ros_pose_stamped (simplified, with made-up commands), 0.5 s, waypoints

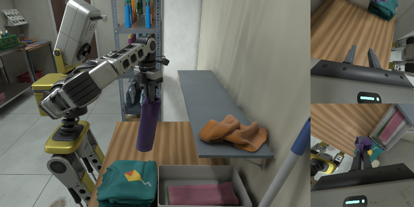R 418 -179 1206, 5 -2 -100, 75 -66 5, 8. L 398 189 1030, 10 -73 -68, -99 -15 1, 36. Base. Camera 462 -931 1559, -3 89 -45, 100 3 -1
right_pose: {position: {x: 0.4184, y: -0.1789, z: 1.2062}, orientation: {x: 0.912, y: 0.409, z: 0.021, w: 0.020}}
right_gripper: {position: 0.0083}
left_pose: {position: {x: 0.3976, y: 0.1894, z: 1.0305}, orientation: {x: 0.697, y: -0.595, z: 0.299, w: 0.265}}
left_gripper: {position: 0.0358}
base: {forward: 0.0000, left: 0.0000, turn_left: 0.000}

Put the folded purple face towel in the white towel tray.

right_pose: {position: {x: 0.4344, y: -0.2163, z: 1.2097}, orientation: {x: 0.866, y: 0.496, z: 0.049, w: 0.046}}
right_gripper: {position: 0.0047}
left_pose: {position: {x: 0.3961, y: 0.1857, z: 1.0430}, orientation: {x: 0.665, y: -0.591, z: 0.335, w: 0.310}}
